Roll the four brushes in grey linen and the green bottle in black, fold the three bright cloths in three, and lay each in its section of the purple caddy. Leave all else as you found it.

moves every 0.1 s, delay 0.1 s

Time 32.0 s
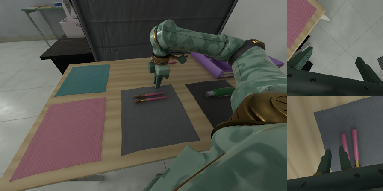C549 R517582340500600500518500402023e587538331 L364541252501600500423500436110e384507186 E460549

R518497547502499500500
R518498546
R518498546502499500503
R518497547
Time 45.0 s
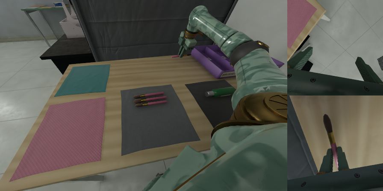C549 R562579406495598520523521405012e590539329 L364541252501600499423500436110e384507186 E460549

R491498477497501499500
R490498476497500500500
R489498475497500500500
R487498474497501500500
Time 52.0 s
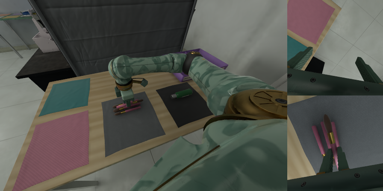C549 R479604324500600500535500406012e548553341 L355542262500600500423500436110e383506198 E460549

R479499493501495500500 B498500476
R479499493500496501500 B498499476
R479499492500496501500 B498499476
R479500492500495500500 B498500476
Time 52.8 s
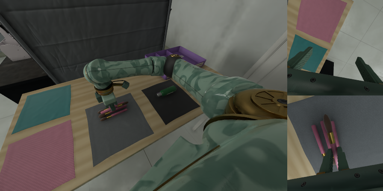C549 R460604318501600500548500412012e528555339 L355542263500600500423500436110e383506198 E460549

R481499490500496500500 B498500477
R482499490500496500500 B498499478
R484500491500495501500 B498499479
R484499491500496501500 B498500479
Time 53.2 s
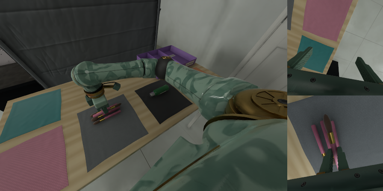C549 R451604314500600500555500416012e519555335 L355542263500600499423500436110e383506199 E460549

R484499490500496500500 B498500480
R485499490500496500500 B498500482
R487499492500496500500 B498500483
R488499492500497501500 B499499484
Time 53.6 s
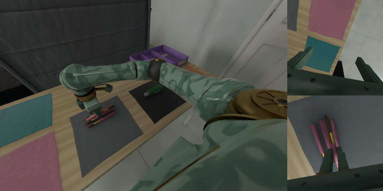C549 R444604311501600500560500420012e512555332 L355542263500600500423500436110e383506199 E460549

R489499492500497501500 B499499485
R490500493 B499500486
R491499494501498500500 B499500488
R492499494501498500500 B499500490
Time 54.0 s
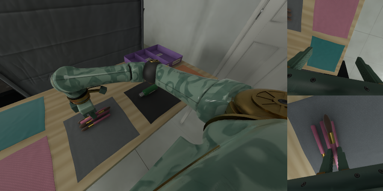C549 R440604308500600500563500422012e508555329 L355542263500600500423500436110e383506199 E460549

R494499496500498500500 B499500491
R496500496 B499500493
R497499497500499500500 B500500495
R498499498 B500500496
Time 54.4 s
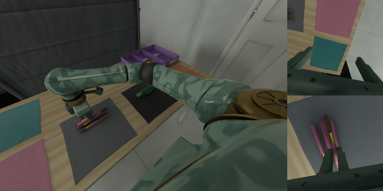C549 R437604306500600500564500423012e505555328 L355542263500600500423500436110e383506199 E460549

R499500499
R500500499
hold
hold
hold
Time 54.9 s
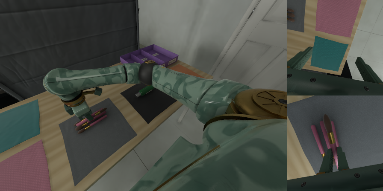C549 R437604306500600500564500424012e505555328 L355542263500600500423500436110e383506199 E460549

E502500
E519504
E548510
E581517
E606523
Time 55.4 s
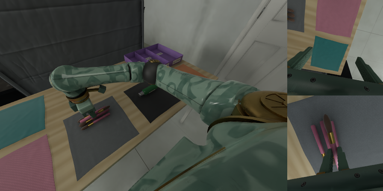C550 R446603313500600500555500417012e516555327 L360542279500600500416500445110e381505213 E466550

E616525
E607523
E581517
hold
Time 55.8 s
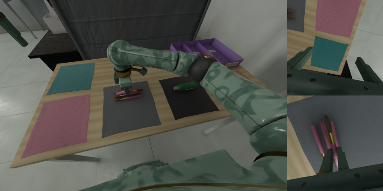C555 R485601329500600500516500401012e555553312 L392540333500600499401500485110e384503264 E491555

hold
hold
hold
hold
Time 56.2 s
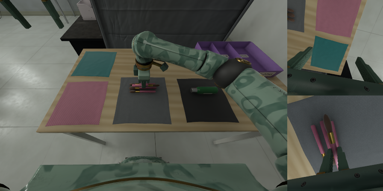C557 R501601330500600500500500400012e567552303 L410539350500600499400500501110e391503283 E500557

hold
hold
R495505490
R490511481
R490513481500501500500
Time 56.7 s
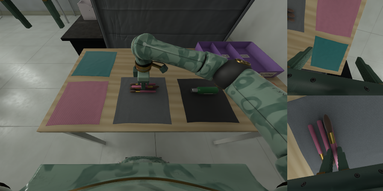C557 R499603326500600500500500400012e566554302 L411539350500600499400500501110e391503283 E500557

R493513486
R496513492
R498513497500500501500
R499512498
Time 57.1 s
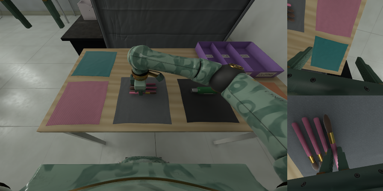C557 R497609322500600500499500400012e565557301 L411539350500600499400500501110e391503283 E500557

R500511499
R500506499
hold
hold
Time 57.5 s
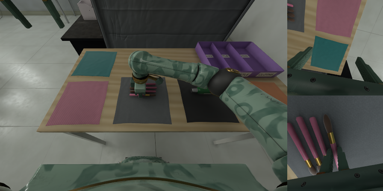C557 R497612322500600500499500400012e565560300 L411539350500600499400500501110e391503283 E500557

hold
R500500500500500500510
R500500500500500500505
hold
hold
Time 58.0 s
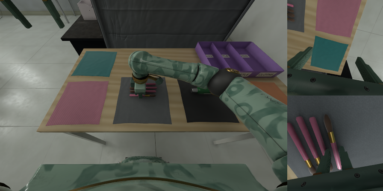C557 R497612322500600500499500400017e565560300 L411539350500600499400500501110e391503283 E500557

R501494499
R501486499
R505483505500500500540
R513486514500500500540
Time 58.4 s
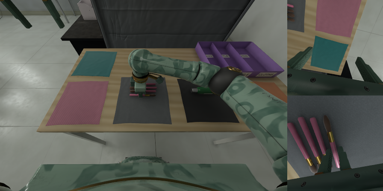C557 R497609322500600500499500400019e566557301 L411539350500600499400500501110e391503283 E500557

R516491521500500500540
R511496522500500500540
R506498517500500499540
R502499507500500500520
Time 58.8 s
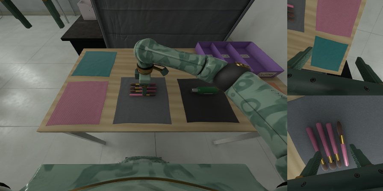C557 R502606331500600500499500400097e568555302 L411539350500600499400500501110e391503283 E500557

hold
hold
hold
hold
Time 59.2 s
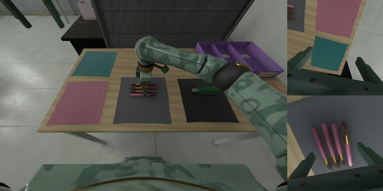C557 R503606332500600500499500400106e568555302 L411539350500600499400500501110e391503283 E500557

hold
R497506500
R495513500
R494516499500500499500
R494514499e492512497
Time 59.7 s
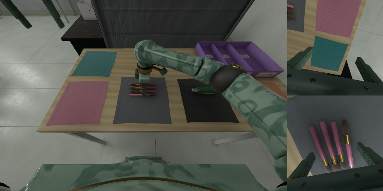C557 R501610332500600500499500400106e566557301 L411539350500600499400500501110e391503283 E500557

R496508499501500500500
hold
hold
R501499500500500500491
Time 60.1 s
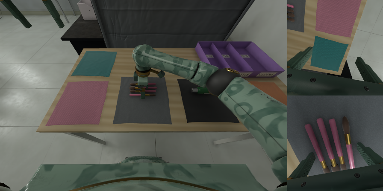C557 R500612332500600500499500400106e564560301 L411539350500600499400500501110e391503283 E500557

hold
hold
hold
R500500499500500500492
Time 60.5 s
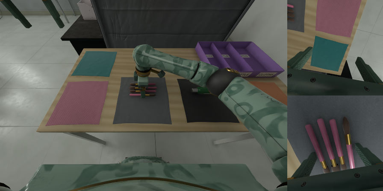C557 R500612332500600500499500400097e565560301 L411539350500600499400500501110e391503283 E500557

hold
R500500499500500500491
hold
R500499500500500500492
